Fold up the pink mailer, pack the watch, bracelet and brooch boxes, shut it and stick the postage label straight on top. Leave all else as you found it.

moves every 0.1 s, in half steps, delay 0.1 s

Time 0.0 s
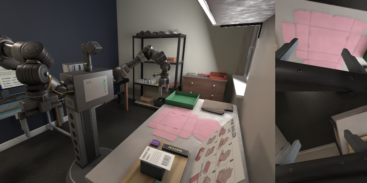C518 R410581369500600500559500580110e353502395 L554595517500600500560500580110e526515572

hold
R500496500 L500496500
R500484500e500484500 L500484500e500484500
R500466500e500466500 L500468500e500466500
R500452500e500452500 L499452502e500452500
R499442502e500448503 L499442502e497448500
R499442502e501448506 L499442502e497448500
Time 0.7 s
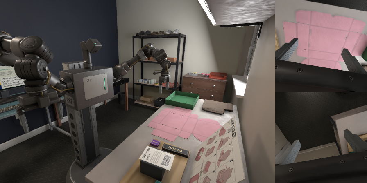C518 R410574369500600500559500580110e353494396 L554588517500600500560500580110e526507572

R500450500e500452503 L500450500e498452499
R500456500e500456500 L500456500e500456500
R500456500e500456500 L501456498e500456500
R500456500e500456500 L501456498e500456500
R500458500e501456498 L500458500e500456500
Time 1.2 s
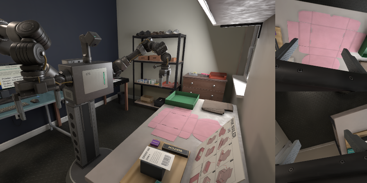C518 R410563369500600500559500580110e353485396 L554576517500600500560500580110e526498572

R500462500e500458497 L499462502e503458500
R500472500e498466493 L500472500e504466501
hold
R500498500 L500498500
hold
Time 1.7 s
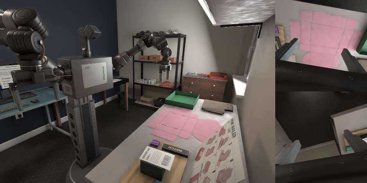C518 R410555369500600500560500580110e353476395 L554569517500600500560500580110e526489572

hold
hold
hold
B500500498
B500500492
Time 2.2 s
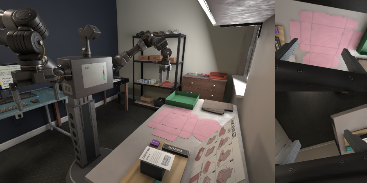C518 R410555369500600500559500580110e352476395 L554569517500600500560500580110e526489572

B500500483
B500500475
R496500499 L497498498 B500500468
B500500461
B500500454
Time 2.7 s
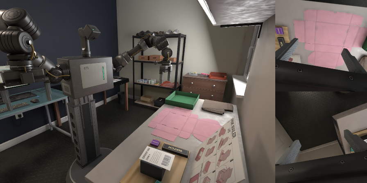C518 R399555368500600500565500576110e344476399 L553569507500600500565500576110e529489563

L500500497 B500500448
R498500499 B500500443
B500500436
R497500500 B500500432
B500500427
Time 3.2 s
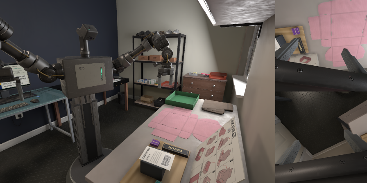C518 R368555371500600500579500562110e320476412 L547569475500600500579500561110e535489535

B500500423
B500500421
R497500500 B500500420
B500500417
B500500415
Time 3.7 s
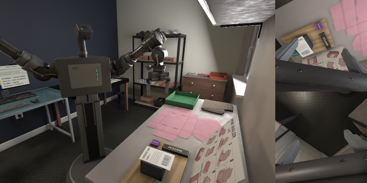C518 R321555387500600500594500534110e286476445 L524569430500600500594500533110e531489486

L497498500 B500500416
B500500415
B500500418
B500500420
B500500423
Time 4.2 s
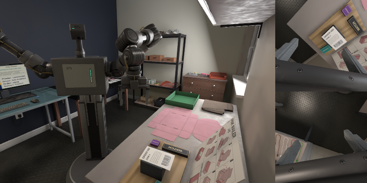C518 R286555414500600500600500506110e270476475 L492569397500600500600500505110e517489454

B500500425
B500500429
B500500434
L502500501 B500500440
R503498500 B500500445
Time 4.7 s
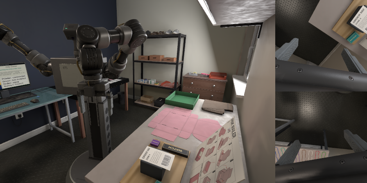C518 R259555451500600500597500476110e261476517 L451569375500600500597500476110e489489419

B500500451
L503500500 B500500458
R501500498 B500500465
B500500472
L503500500 B500500480
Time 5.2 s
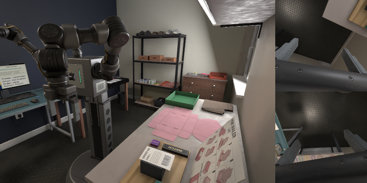C518 R249555474500600500592500461110e262476537 L427569368500600500592500460110e473489406

B500500488
R502498497 L504500501 B499500495
B494500499
B485500500
B474500501
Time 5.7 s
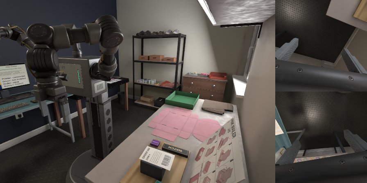C518 R248555479500600500591500458110e264476542 L423569368500600500591500458110e472489407

B464500501
B454500500
B447500500
B440500500
B436500500
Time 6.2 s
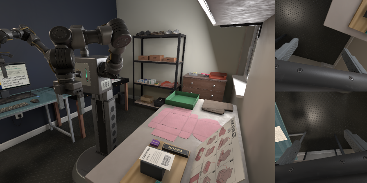C518 R258555501500600500591500458110e275476565 L433569389500600500591500458110e483489430

B434500500
B432500500
B434500500
B437500500
R500502497 B442500501
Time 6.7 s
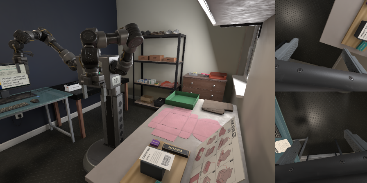C518 R274555534500600500591500458110e290476598 L448568422500600500591500458110e498489463

B449500500
B457500500
B466500500
B476500500
B487500500
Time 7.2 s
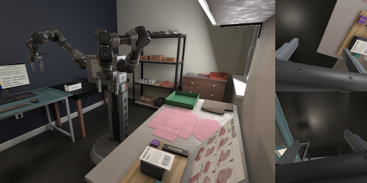C518 R283555554500600500591500458110e298476615 L458568443500600500591500458110e506489480

B496500502
B501500507
B502500514
B501500522
L505498504 B501500529
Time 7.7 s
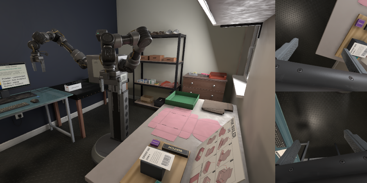C518 R285555552500600500592500460110e298476613 L463569445500600500592500460110e511489486

R504496501 B502500537
L503500500 B502500543
B502500549
R500502497 L501502498 B503500555
B504500561
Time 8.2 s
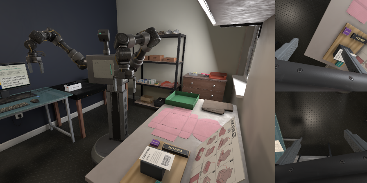C518 R295555528500600500597500475110e298476588 L487569451500600500597500475110e530489500

B503500566
R503498500 B503500571
B504500574
L502500501 B504500577
B504500580
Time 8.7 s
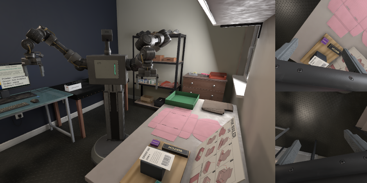C518 R315555497500600500600500498110e303476559 L519569466500600500600500498110e548489521

L502500501 B504500582
B504500584
B504500584
B504500584
R500500500 B505500584
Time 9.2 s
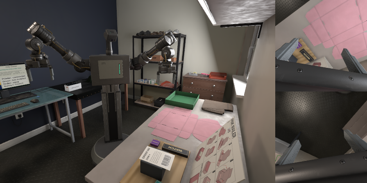C518 R351555464500600500596500529110e321476520 L556569497500600500596500528110e567489558

B505500584
B504500581
B504500579
B504500574
L499498502 B503500571
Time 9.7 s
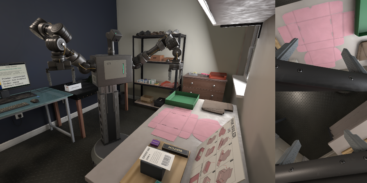C518 R400555442500600500581500559110e357476483 L582569541500600500581500558110e572489606

R497500500 B503500566
B503500561
B503500555
L498500499 B503500549
B503500542
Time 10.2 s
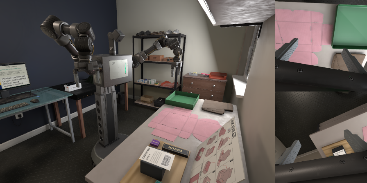C518 R437555438500600500565500576110e384476468 L592569576500600500565500576110e567489635

B502500536
R497500500 B501500529
R496500499 L498498499 B501500522
B501500514
R497500498 L500498497 B501500507
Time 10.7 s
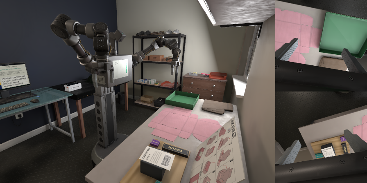C518 R454555439500600500557500582110e396476463 L593569593500600500557500582110e563489647

L501500496
L500500497
hold
hold
hold
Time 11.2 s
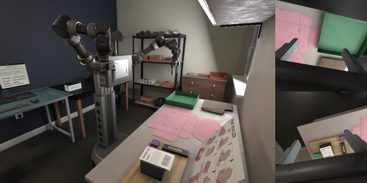C518 R456555438500600500556500583110e398476463 L593569594500600500556500583110e563489648

hold
hold
L502518474498516496490
L503536450496530492480
L504548435494540491500
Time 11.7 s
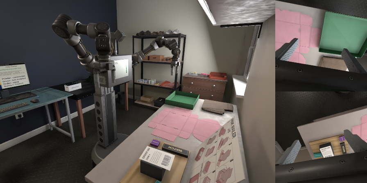C518 R456555439500600500556500583110e398476463 L593571591501600499561500579110e563490647

L506548432494540491475
L505548434493540490500e522532464
L505548434494540488490e522536467
L504548435493540490500
L505548434493540490490
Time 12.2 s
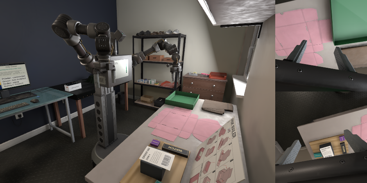C518 R456555439500600500556500583110e398476463 L594583575509599493584496554070e568496637

L503548432493540490500e516536462
L503546432494542488491
L503546432494540488500
L505546434493540490490
L502548434493540490500
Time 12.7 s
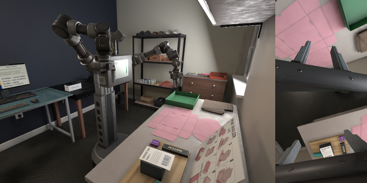C518 R456555439500600500556500583110e398476463 L595595557514598483597490520041e572506625

L502548434493542490490
L502548434494540491500
L505548434493540490490
L503546432494540488500
L502546434494540488490e504546458
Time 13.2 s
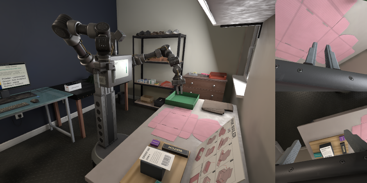C518 R456555439500600500556500583110e398476463 L596607540514595473597482486020e574515614

L502546434493540490500
L500548433494540491490
L502548434493540490500
L500544437494538491500
L500528460495526494500
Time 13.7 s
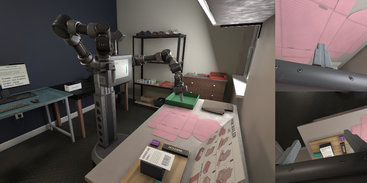C518 R456555438500600500556500583110e398476463 L596619524511593465585473456000e573527603

L500510483
hold
hold
hold
hold
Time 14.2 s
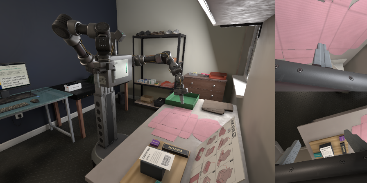C518 R456555439500600500556500583110e398476463 L597620522511592463583471452000e573528601

hold
R498500499
R495502496500498497500
R490504493501496496500
R486510489502496491500e470512497
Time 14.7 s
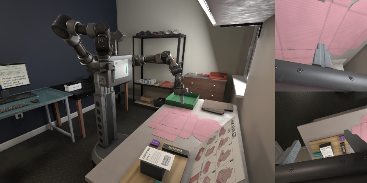C518 R455555438501600500555499584110e396477462 L597620522511592463583471452000e573528602

R482514484501494488500e460514497
R479518482501492486500e449522494
R477522480500488483500e443530492
R477530480503486480500e436540492
R479538482502484477500e430548490
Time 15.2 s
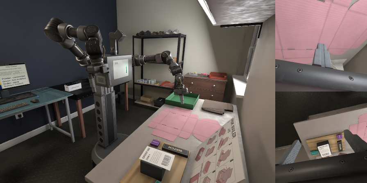C518 R450560433514599502547491588110e384483461 L597620522511592463583471452000e573528602

R482544484502482471500e428556489
R490552487501480468500e427568488
R499558494502480467500e429580484
R509562502502480467500e437590480
R521564508502482464500e446600479
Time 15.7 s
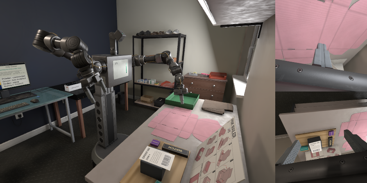C518 R449573431539592509528479594110e367501457 L596620522511592463583471452000e573528601

R535568516505482464500
R548570526509484464500e470618473
R562568534514486465500e488622469
R578564543517486468500e509624464
R590560553517484470500e527622460
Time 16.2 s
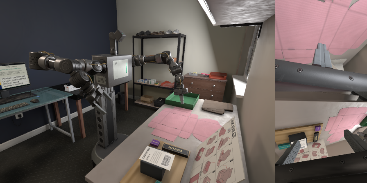C518 R461590438562575523507466594110e361529450 L596620522511592463583471452000e573528602

R602554567516482475500
R613544579517480478500e567604460
R619534591516476479500e584590461
R624520598512470481500e604570461
R623512609505466484500e622552461
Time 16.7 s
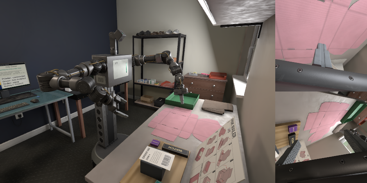C518 R486600455569559542485455588110e374550442 L596620522511592463583471452000e573528601

R618504616501464486500e630534467
R610498620496464489500e638516473
R599492621492462491500e646494479
R587490620485460494500e647472487
R573492612481462496500e642454497
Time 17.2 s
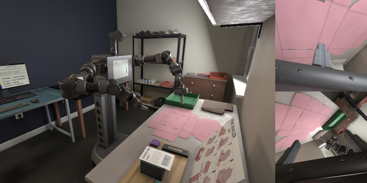C518 R515600487556555563451461578110e414556434 L597620522511592463583471452000e573528602

R560494600475464496500e632440507
R549498589472466497500e626426515
R538500573470468497500e616418525
R530504557466470499500e606410532
R524506541463472500500e592406537
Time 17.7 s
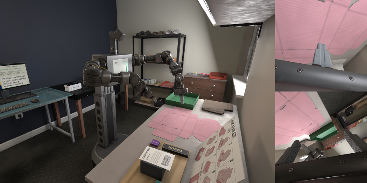C518 R527599507539569562429480567110e444538438 L597620522511592463583471452000e573527601

R518510526463476500500e581408545
R517502510463480500500e567406548
R511504498463484500500e557410550
R511500488464486501500e549416552
R509498482467488500500e539422552
